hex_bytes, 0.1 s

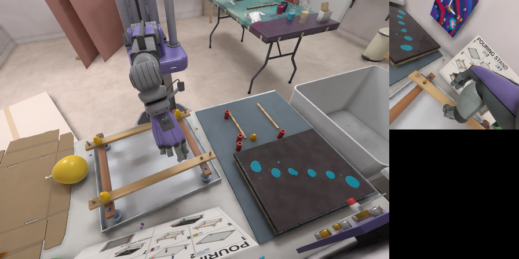R -67 467 313, 0 100 1, 47 1 -88, 47, tips 15 17 122, 24 79 123, 6 79 123, -9 31 79, -18 33 70. Base. Camera 639, -2 76 64, 100 3 0

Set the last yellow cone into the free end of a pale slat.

92280281E7FE80C7EB7F4800800800800800800800800800800800800800800800800800800
